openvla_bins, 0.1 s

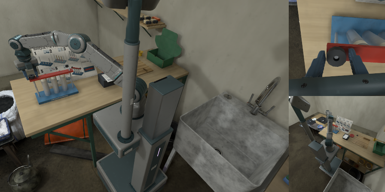R -714 -124 1061, -11 75 65, 70 -40 59, 44. Base. Camera 866, 11 -76 -65

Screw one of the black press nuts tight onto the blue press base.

128 128 128 129 112 115 66 128 128 128
